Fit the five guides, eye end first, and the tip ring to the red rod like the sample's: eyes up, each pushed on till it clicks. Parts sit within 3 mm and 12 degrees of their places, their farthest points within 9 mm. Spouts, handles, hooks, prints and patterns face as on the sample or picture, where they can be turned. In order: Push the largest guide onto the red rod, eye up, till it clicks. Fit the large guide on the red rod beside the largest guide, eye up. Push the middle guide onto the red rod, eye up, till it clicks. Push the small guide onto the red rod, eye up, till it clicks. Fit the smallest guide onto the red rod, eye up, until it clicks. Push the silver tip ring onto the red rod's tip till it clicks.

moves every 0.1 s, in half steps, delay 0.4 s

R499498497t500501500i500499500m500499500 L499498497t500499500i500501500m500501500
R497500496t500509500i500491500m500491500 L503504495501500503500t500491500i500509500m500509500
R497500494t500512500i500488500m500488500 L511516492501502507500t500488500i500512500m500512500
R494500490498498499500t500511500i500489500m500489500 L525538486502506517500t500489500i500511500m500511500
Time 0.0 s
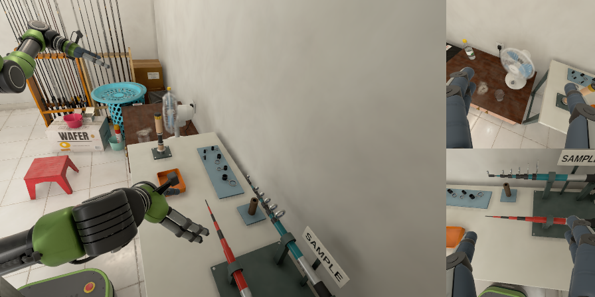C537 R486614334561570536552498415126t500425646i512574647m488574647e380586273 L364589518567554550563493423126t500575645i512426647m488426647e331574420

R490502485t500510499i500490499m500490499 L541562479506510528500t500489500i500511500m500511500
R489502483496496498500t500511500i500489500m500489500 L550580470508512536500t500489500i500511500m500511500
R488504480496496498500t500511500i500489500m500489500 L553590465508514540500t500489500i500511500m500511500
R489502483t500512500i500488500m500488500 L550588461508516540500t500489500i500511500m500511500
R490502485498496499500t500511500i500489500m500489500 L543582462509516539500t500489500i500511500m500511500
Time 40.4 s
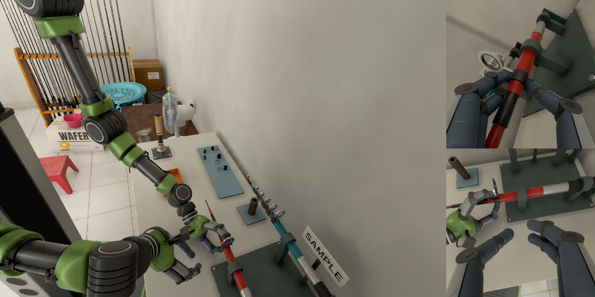C537 R491641317561578516528497404019t500482645i512518647m488518647e379606309 L516666341579488440489594467009t500512643i512479647m488493643e410605408

hold
L504492475
L504492480
L501492485
L498492492
L495492497
L493492501t500488495i500521494m500503499
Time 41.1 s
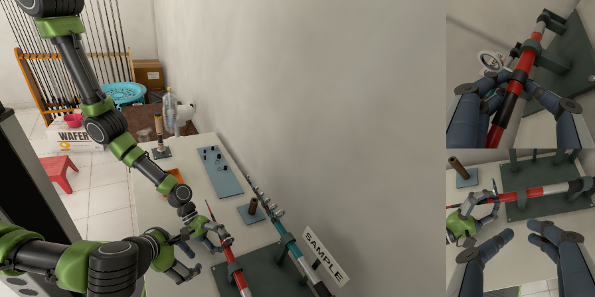C537 R491641316561578515528497404019t500482645i512518647m488518647e379606309 L516666341579488440489594467007t500511642i512479647m488495643e410605408

L492492502
L491494504t500489496i500518494m500499500
Lt500491496i500516495m500498501
Lt500492497i500513496m500495502
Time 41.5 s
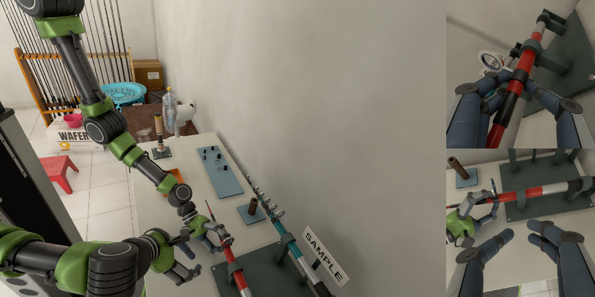C537 R492641316561578516528497404019t500482645i512518647m488518647e378606309 L516666342579488439489594467007t500512643i512480647m488496643e409605408

Lt500494498i500511497m500494502
Lt500495498i500509497m500493502
Li500508498
Lt500495498i500507498m500497501
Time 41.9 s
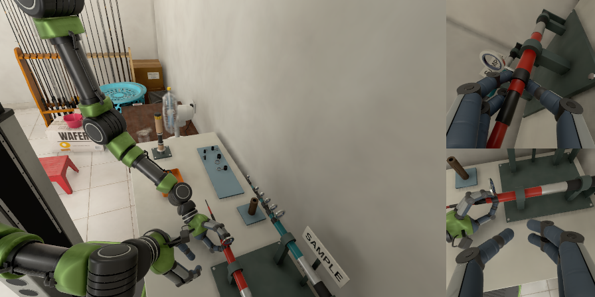C537 R492641315561578516528497404019t500482645i512518647m488518647e378606309 L516665342578488439489594468008t500514644i512481647m488496643e408605409

Lt500497499i500503499m500501500
Lt500499500i500500499m500502499
Lt500501500i500498500m500501499
Lt500502500i500497500m500499500
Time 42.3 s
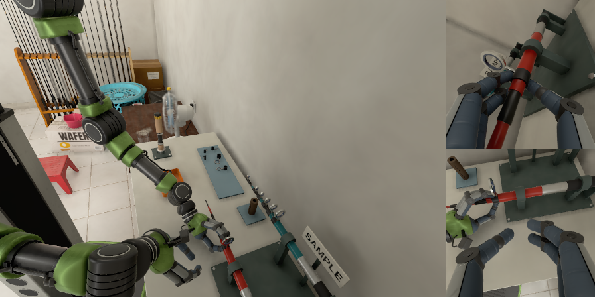C537 R491641316561578516528497404019t500482645i512518647m488518647e378606309 L515665342578488439489594468013t500516645i512481648m488491644e408605409

L496498503t500503500i500496500m500496500
Lt500507500i500494499m500489501
Lt500507500m500488502
Lt500504500i500498499m500490502
Li500501499
Li500502500m500497501
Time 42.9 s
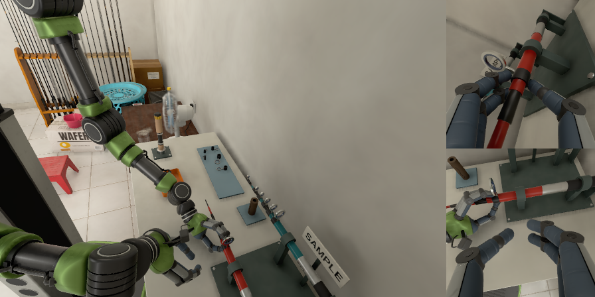C537 R491641316561578516528497404019t500482645i512518647m488518647e378606309 L515665342578488439489594468019t500519645i512478648m488489644e408605409

L497498501
L492496502
L480494503
L465492506
L453490511
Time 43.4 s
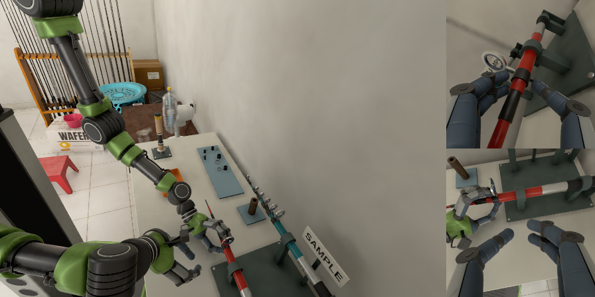C537 R491641316561578516528497404019t500482645i512518647m488518647e379606309 L515665343578488439489594468031t500524645i512476647m488478646e408605409

L449488520504500500500
L455488537511502501500
L469492558520506501500
L485496585528508503500
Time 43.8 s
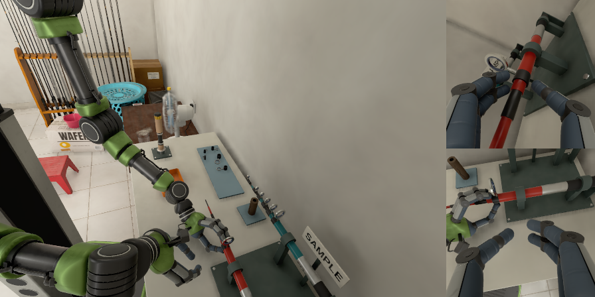C537 R491641316561578516528497404019t500482645i512518647m488518647e379606309 L512664343578488439489594468031t500524645i512476647m488477647e405606410

L495498604537510504500
L501500618543510505500
L502502624545510506500
L505502627546510506500
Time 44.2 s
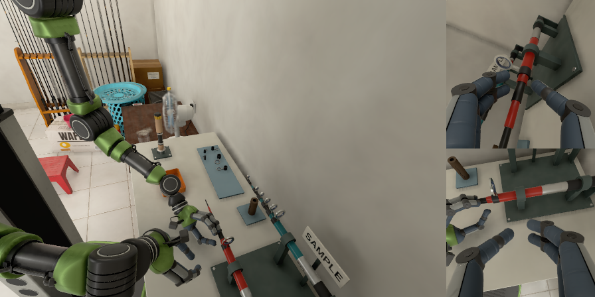C537 R491641316561578516528497404019t500482645i512518647m488518647e379606309 L505663349577493437488596475031t500524645i512476647m488477647e395607415

L503502626546510506500
L505500627547512505500
L505500627547512505500
L505500627547512505500
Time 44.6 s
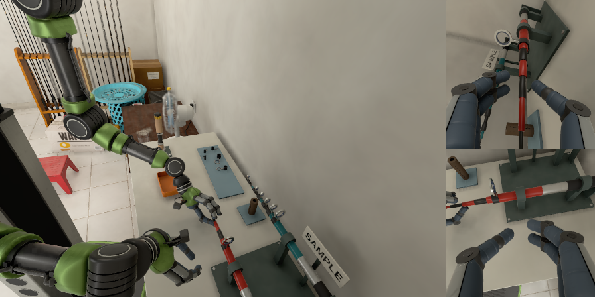C537 R491641316561578516528497404019t500482645i512518647m488518647e379606309 L506664367573510433485599498031t500524645i512476647m488477647e389607417

L504500624546510506500
L504502624546510506500
L504500624546512506500
L506500625547512505500
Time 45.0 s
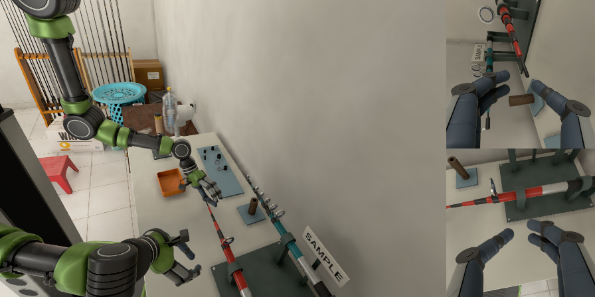C537 R491641316561578516528497404019t500482645i512518647m488518647e379606309 L506664388568529433483595524031t500524645i512476647m488477647e388607416

L507500624547512505500
L505502623547512505500
L505502623547512505500
L505502623549512506500
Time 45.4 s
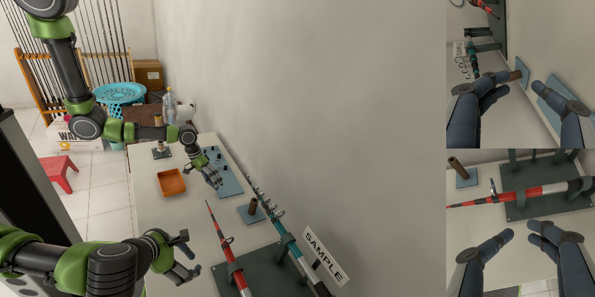C537 R491641316561578516528497404019t500482645i512518647m488518647e379606309 L507665408563548439482586548031t500524645i512476647m488477647e391607417

L505500623549512506500
L505500623548510507500
L505500623546510506500
L503502622546512506500
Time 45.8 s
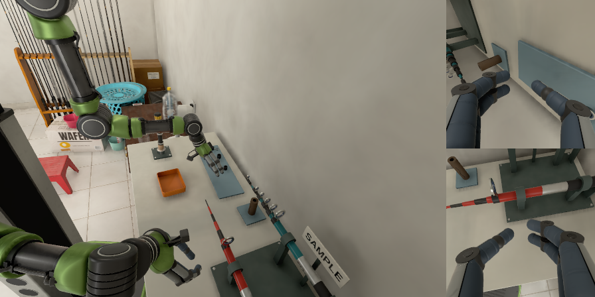C537 R491641316561578516528497404019t500482645i512518647m488518647e379606309 L508666428558564449484570570031t500524645i512476647m488477647e396607418

L503504622547512505500
L503506615545512506500
L503512601540508505500
L502516578532506503500
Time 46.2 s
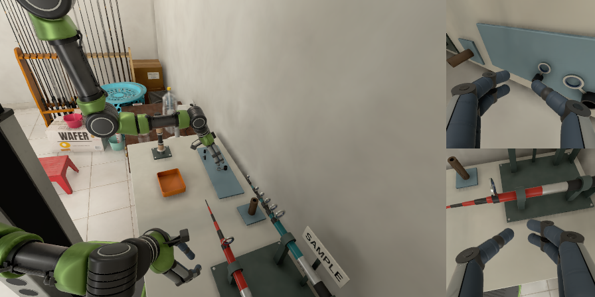C537 R491641316561578516528497404019t500482645i512518647m488518647e379606309 L509667448553577464487549586031t500524645i512476647m488477647e402606420

L499520549
L499518524
L498510508504500500500
L499504502
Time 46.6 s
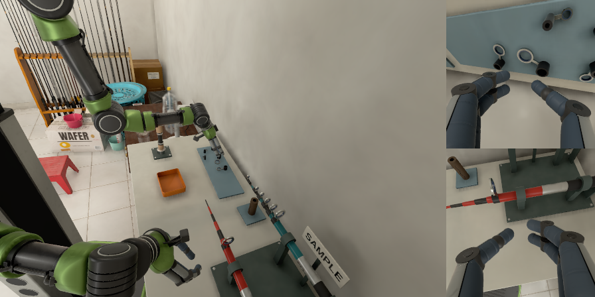C537 R491641316561578516528497404019t500482645i512518647m488518647e379606309 L510669466548585480491527596031t500524645i512476647m488477647e406606424

hold
hold
L501502498
L501508498
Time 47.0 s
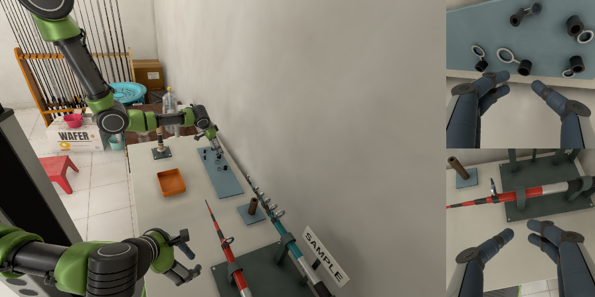C537 R491641316561578516528497404019t500482645i512518647m488518647e379606309 L510671471548587485492521597031t500524645i512476647m488477647e408605425

L504516497
L505522496500502500500
L504524497
L503524499t500497500i500505500m500504500
L501518498t500490500m500505500
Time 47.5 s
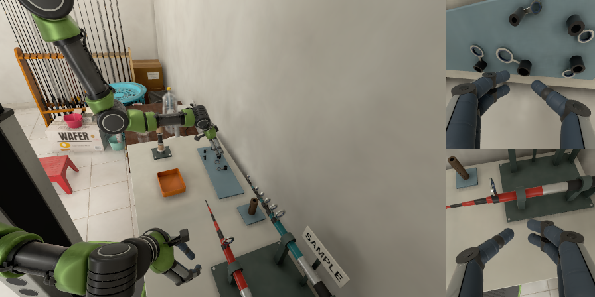C537 R491641316561578516528497404019t500482645i512518647m488518647e379606309 L510672471548587485492521598031t500524645i512476647m488477647e408605425

L500514500i500506500m500505500
Lt500496500i500506500m500505500
Lt500497500i500506500m500505500
Li500502499m500501499
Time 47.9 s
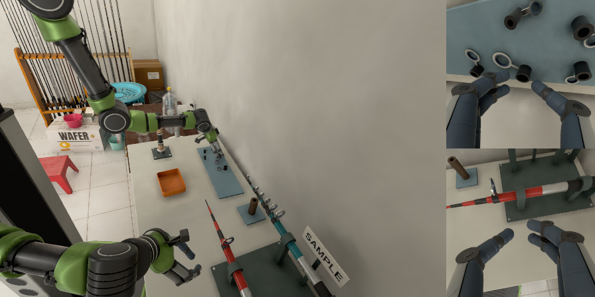C537 R491641316561578516528497404019t500482645i512518647m488518647e379606309 L511676471548587485493521598030t500524645i512477647m488477647e410605425

Lt500494498i500503498m500502499
Lt500492497i500504498m500503498
Li500505498
Lt500494498i500507498m500504499
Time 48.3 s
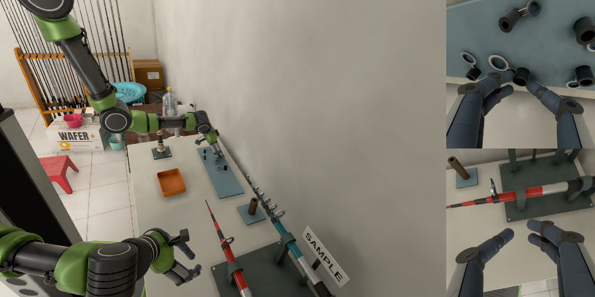C537 R491641316561578516528497404019t500482645i512518647m488518647e379606309 L511678471548587485493521598016t500517645i512483647m488484647e410605426

Li500508497
Li500509497
Lt500494498
Lm500501500
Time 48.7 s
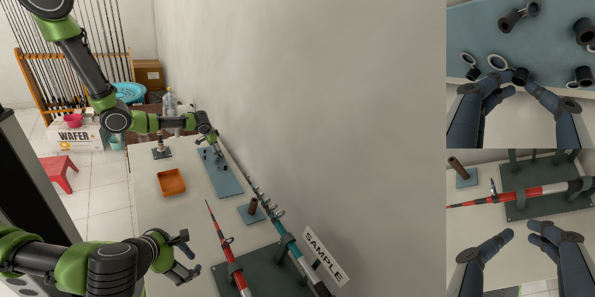C537 R491641316561578516528497404019t500482645i512518647m488518647e379606309 L511678471548587485493521598011t500513644i512482647m488487645e410605426

hold
Li500510498m500501500
Li500510497
L498492499t500493498m500502500
L498484499i500511496m500502499
L497470494498498499500t500492497
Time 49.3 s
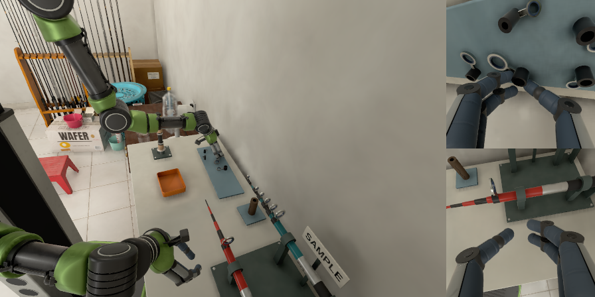C537 R491641316561578516528497404019t500482645i512518647m488518647e379606309 L511678471548587485493521598010t500513644i512482646m488489645e410605426

L495460484491496500500i500512496
L491456470481492501500t500492497m500501500
L488462455470486502500
L484470441462482503500
